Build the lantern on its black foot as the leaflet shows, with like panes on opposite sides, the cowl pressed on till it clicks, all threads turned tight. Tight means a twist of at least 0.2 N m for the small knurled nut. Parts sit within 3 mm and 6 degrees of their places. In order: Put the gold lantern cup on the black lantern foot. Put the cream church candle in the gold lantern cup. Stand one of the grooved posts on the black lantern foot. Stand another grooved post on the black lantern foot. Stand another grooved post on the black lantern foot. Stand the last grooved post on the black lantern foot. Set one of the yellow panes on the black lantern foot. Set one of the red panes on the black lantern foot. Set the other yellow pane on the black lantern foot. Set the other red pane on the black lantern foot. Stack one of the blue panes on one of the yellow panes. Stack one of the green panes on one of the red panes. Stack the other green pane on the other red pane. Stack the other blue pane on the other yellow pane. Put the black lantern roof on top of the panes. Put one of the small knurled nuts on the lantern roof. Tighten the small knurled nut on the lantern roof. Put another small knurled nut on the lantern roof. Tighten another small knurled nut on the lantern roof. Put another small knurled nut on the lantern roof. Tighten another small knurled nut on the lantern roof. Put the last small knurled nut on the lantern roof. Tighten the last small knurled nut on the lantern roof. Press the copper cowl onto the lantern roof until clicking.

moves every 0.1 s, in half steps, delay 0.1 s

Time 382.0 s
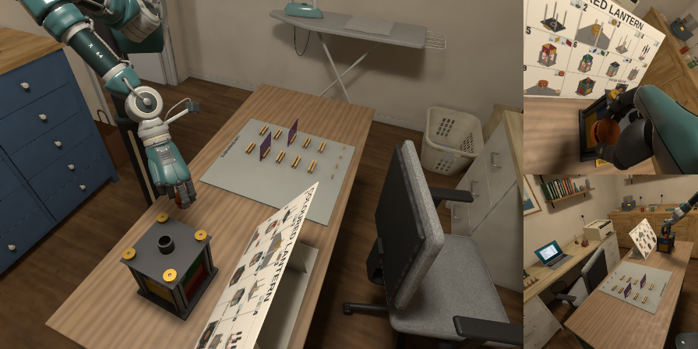C544 R457633369500600500549500413032t515522624i524568625m506571625r491536564l479541552e393525418

R480456397499554502500
R483488419498544499500
R487522443498530499500
R490536471500516500500
R495530491
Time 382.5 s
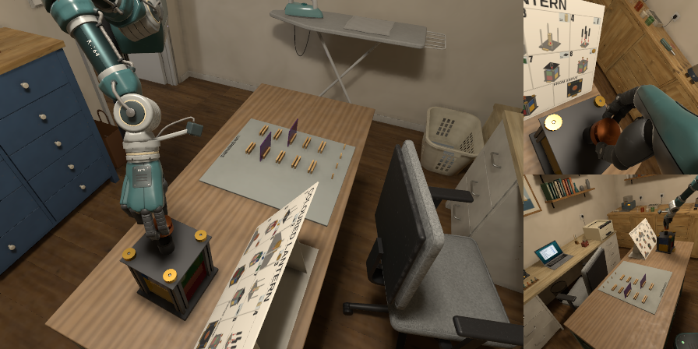C544 R452627345500600500510500400032t515522624i524568625m506571625r491536564l479541552e406524417

R498516504
R499506506497500501500
hold
hold
R501500503502500501500
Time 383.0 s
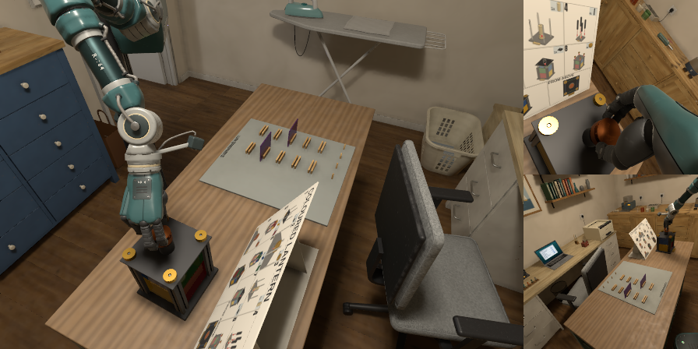C544 R452631344499600499507499400032t515522624i524568625m506571625r491536564l479541552e408527415

R501500503505500503500
R501500503507502503500
R503500504505502503500
R503504504504500502500
R501506503
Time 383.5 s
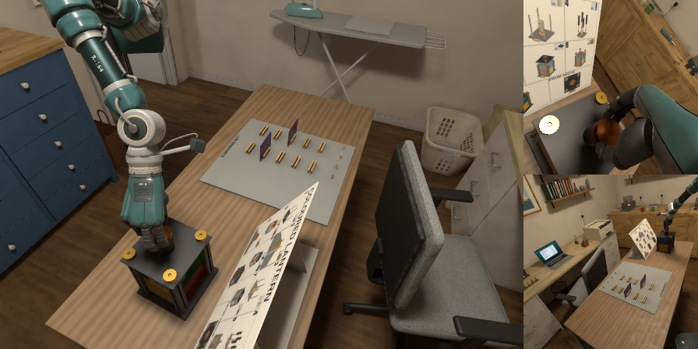C544 R452632344498600503506503400032t515522624i524568625m506571625r491536564l479541552e408528414

R499508502502500501500
R501508503
hold
hold
R498498504
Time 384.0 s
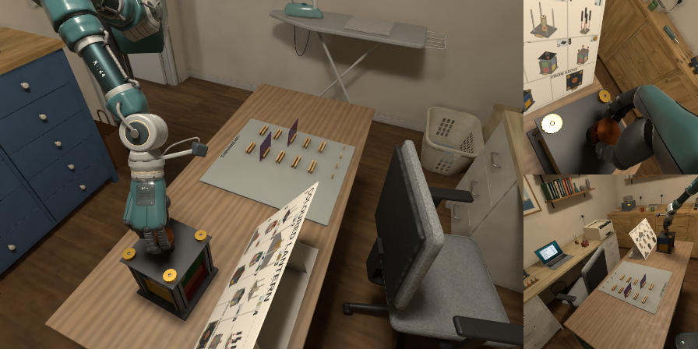C544 R453634344497600505506505400032t515522624i524568625m506571625r491536564l479541552e409529413

hold
hold
R499504502
R498512504
R498518504
R498518504
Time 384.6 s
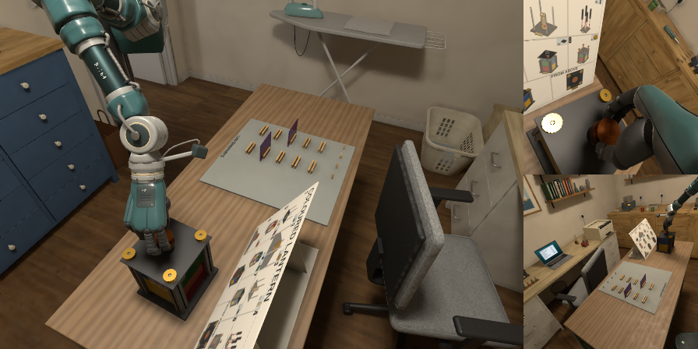C544 R452635344497600505506505400032t515522624i524568625m506570625r491536564l479541552e409530413

R498524504
R497526505r500497503
R499524506m500492498
hold
hold
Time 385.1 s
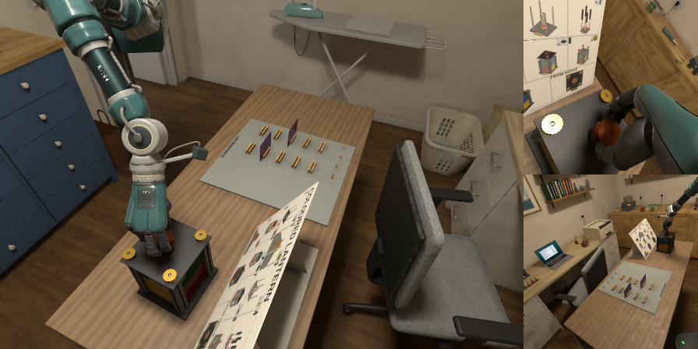C544 R453636343497600503506503400030t516522624i524566624m506568623r491533566l479541552e410531412

R497516507504502500500
R497508507
R497500507
R497494507
R497492505
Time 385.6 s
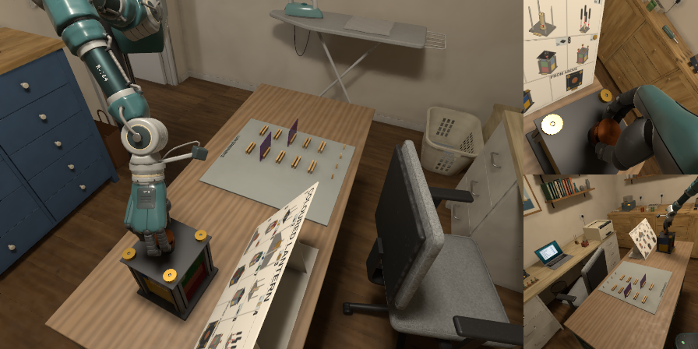C544 R453636343498600504506504400031t516522624i524567625m507569623r491533567l479541552e410531412

hold
R497494505
hold
Rt501518495i499492498m500494498
R497494505t500506499i500497500m500498500
R497492505t500499500i500501500m500501500
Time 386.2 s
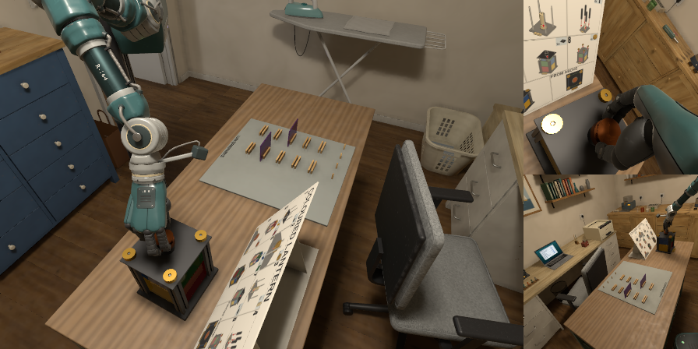C544 R452636343498600504506504400031t516522624i525567625m507570624r491533567l479541552e410530413

Rt500498500m500501500
R498492504t500498500i499501500m500501500
R498484504t500498500i500501500m500501500
R498474504t500495500i500506500m500504500r500501500l500500501
R499458506t499491500i499513499m500512500r500503502l500500503
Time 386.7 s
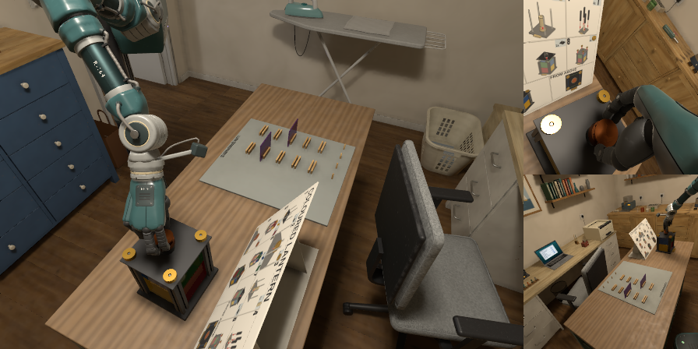C544 R452633343497600505506505400039t516519624i525571626m507573625r491533567l479541552e409529413

R498444508t499491500i499514499r500505500l500499503
R497430516i499509500m499507500l500498506e482468523
R491426529r500502500
R487428545r500502500l500499504
R482434556i500499500
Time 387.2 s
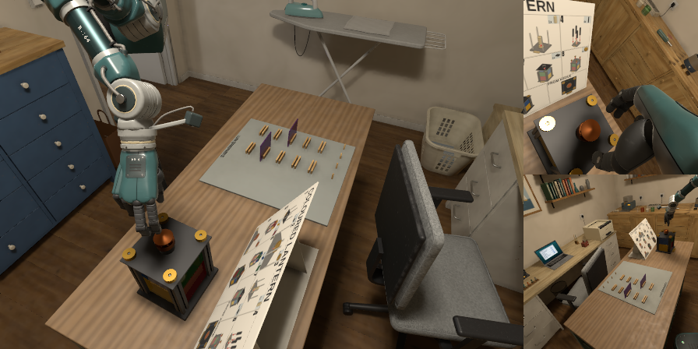C544 R451616348498600505505505400060t515509624i524585625m506584625r491538567l479539558e404520420

R481442558r499502499l500500501
R484450552
R489464537
R493476523
hold
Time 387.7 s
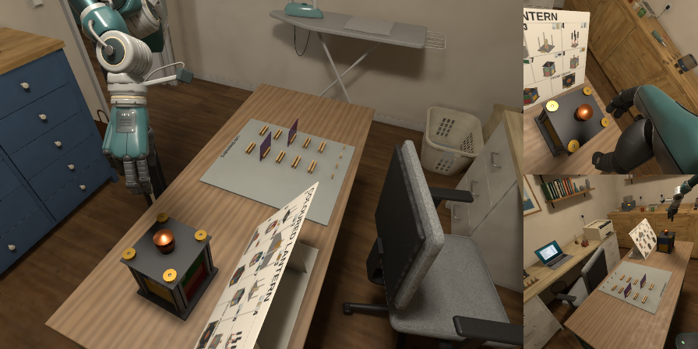C544 R447603360498600504505505400060t515509624i524584625m506584625r490540566l478539559e396510431

R499498506
hold
R501498503499500502500
R501498503
hold
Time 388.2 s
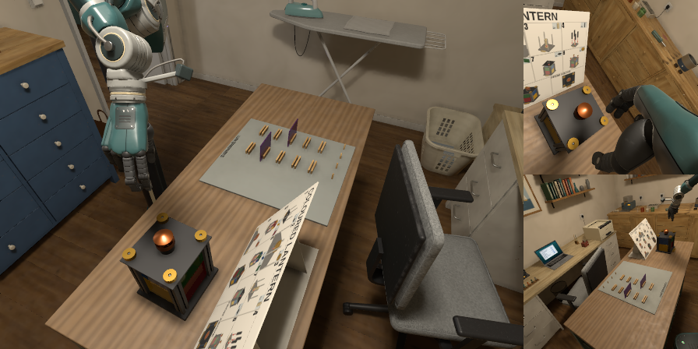C544 R447603360497600505505505400060t515509624i524584625m506584625r490540566l478539559e395509433

hold
hold
hold
hold
hold
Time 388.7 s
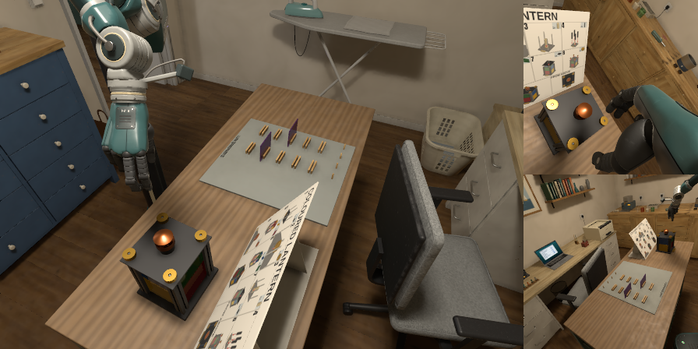C544 R447603360497600505505505400060t515509624i524584625m506584625r490540566l478539559e395509433

hold
hold
hold
hold
hold
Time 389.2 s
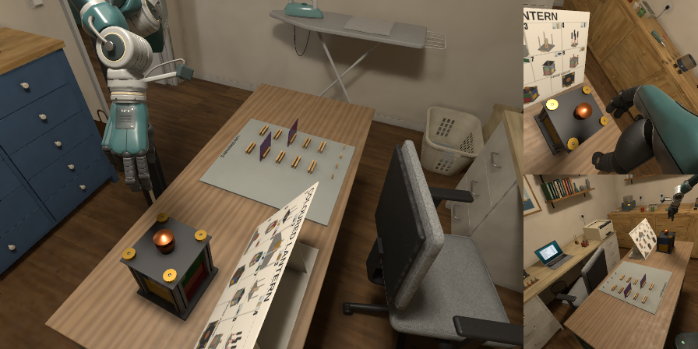C544 R447603360497600505505505400060t515509624i524584625m506584625r490540566l478539559e395509433

done
